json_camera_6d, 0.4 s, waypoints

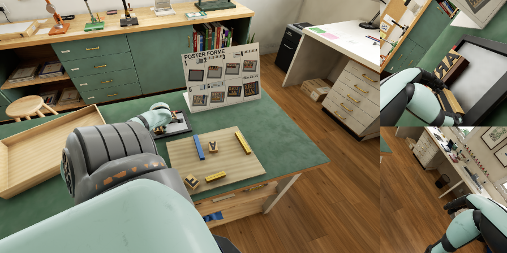R 475 332 235, 3 68 73, 88 -37 31, 81, tips 13 -10 103, 18 89 104, 3 90 105. L -128 4 881, -2 69 73, 25 71 -66, 46, tips 13 -9 105, 17 -67 105, 4 -67 105. Base. Head 61 46. Camera 1475, -3 -68 -73
{"right": {"position": [0.475, 0.332, 0.235], "rotation": [-0.480, -0.633, 0.608, 0.877, -0.370, 0.306], "gripper": 0.081, "thumb": [0.013, -0.010, 0.103], "index": [0.018, 0.089, 0.104], "middle": [0.003, 0.090, 0.105]}, "left": {"position": [-0.128, 0.004, 0.881], "rotation": [0.968, -0.169, 0.188, 0.252, 0.707, -0.661], "gripper": 0.046, "thumb": [0.013, -0.009, 0.105], "index": [0.017, -0.067, 0.105], "middle": [0.004, -0.067, 0.105]}, "base": [0.000, 0.000, 0.000], "head": [1.070, 0.806]}

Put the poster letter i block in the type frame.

{"right": {"position": [0.475, 0.333, 0.235], "rotation": [-0.480, -0.634, 0.607, 0.877, -0.371, 0.306], "gripper": 0.081, "thumb": [0.013, -0.010, 0.103], "index": [0.018, 0.089, 0.104], "middle": [0.003, 0.090, 0.105]}, "left": {"position": [-0.130, 0.008, 0.881], "rotation": [0.967, -0.169, 0.188, 0.252, 0.707, -0.660], "gripper": 0.031, "thumb": [0.012, -0.020, 0.104], "index": [0.017, -0.061, 0.105], "middle": [0.004, -0.062, 0.104]}, "base": [0.000, 0.000, 0.000], "head": [1.070, 0.806]}
